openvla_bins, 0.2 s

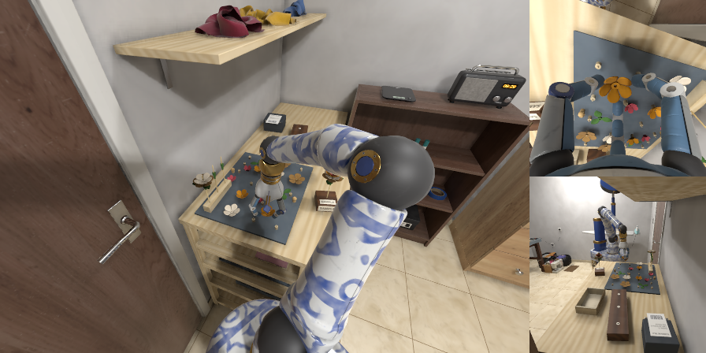R 8 116 735, -6 74 67, -81 -43 40, 45, tips 0 -30 147, 27 15 147, -27 16 147. Base. Camera 1503, 0 -76 -65

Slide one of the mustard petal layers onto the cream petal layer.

100 103 124 127 114 114 77 128 128 128 128 128 128 128 128 128 128 128 128
